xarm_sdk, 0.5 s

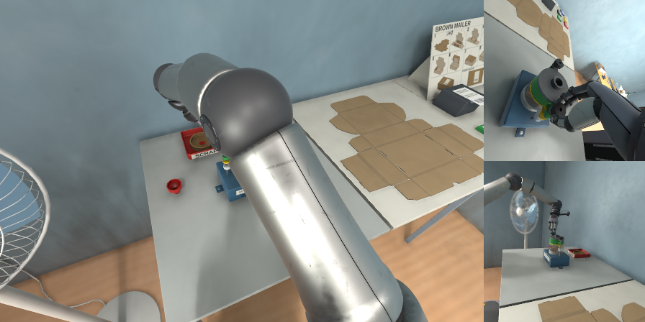R 530 -153 173, 0 -1 -100, -54 -84 1, 19, tips 12 22 104, 20 54 105, 4 54 105, -8 36 47. Base. Head -22 48. Camera 125 -31 581, 62 -26 -74, -38 -92 0
arm.set_servo_cartesian([529.9, -152.6, 173.2, 179.6, -0.3, -32.8])
arm.set_gripper_position(203)
arm.move_thumb(12.1, 22.5, 104.5)
arm.move_index(20.0, 54.4, 105.2)
arm.move_middle(4.1, 54.2, 105.3)
arm.move_ring(-8.5, 35.9, 46.6)
base.move(0.0, 0.0, 0.0)
head.move(-22.4, 47.7)

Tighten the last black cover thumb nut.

arm.set_servo_cartesian([529.8, -153.0, 174.1, 179.6, 0.3, 23.2])
arm.set_gripper_position(328)
arm.move_thumb(11.5, 15.6, 104.7)
arm.move_index(20.2, 60.6, 105.3)
arm.move_middle(4.1, 61.3, 105.5)
arm.move_ring(-8.5, 35.4, 48.6)
base.move(-0.1, 0.1, 0.0)
head.move(-22.2, 47.7)
